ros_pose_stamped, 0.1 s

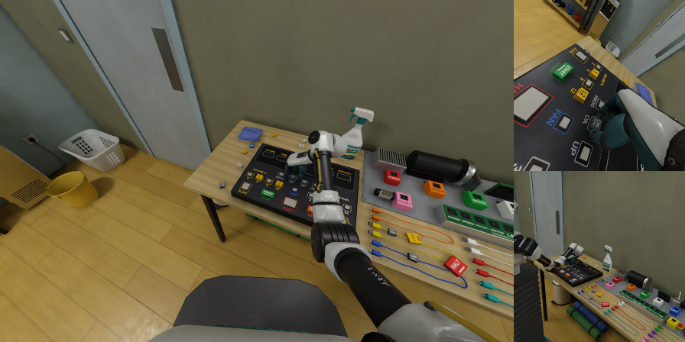R 574 -129 67, 0 0 -100, 37 93 0, 13, tips 15 27 124, 15 65 126, 6 45 63, -10 43 56, -22 41 51. Base. Camera 77 1 649, 66 4 -75, 5 -100 0
pose: {position: {x: 0.5736, y: -0.1286, z: 0.0665}, orientation: {x: -0.188, y: -0.982, z: -0.001, w: 0.001}}
gripper: {position: 0.0130}
thumb: {thumb_x: 0.0149, thumb_y: 0.0268, thumb_z: 0.1244}
index: {index_x: 0.0149, index_y: 0.0650, index_z: 0.1258}
middle: {middle_x: 0.0064, middle_y: 0.0447, middle_z: 0.0630}
ring: {ring_x: -0.0103, ring_y: 0.0432, ring_z: 0.0559}
little: {little_x: -0.0219, little_y: 0.0415, little_z: 0.0506}
base: {forward: 0.0000, left: 0.0000, turn_left: 0.000}

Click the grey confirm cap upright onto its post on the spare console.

pose: {position: {x: 0.5736, y: -0.1287, z: 0.0717}, orientation: {x: -0.188, y: -0.982, z: -0.001, w: 0.001}}
gripper: {position: 0.0207}
thumb: {thumb_x: 0.0149, thumb_y: 0.0198, thumb_z: 0.1243}
index: {index_x: 0.0149, index_y: 0.0726, index_z: 0.1257}
middle: {middle_x: 0.0064, middle_y: 0.0447, middle_z: 0.0640}
ring: {ring_x: -0.0104, ring_y: 0.0429, ring_z: 0.0568}
little: {little_x: -0.0212, little_y: 0.0406, little_z: 0.0512}
base: {forward: 0.0001, left: 0.0001, turn_left: 0.000}
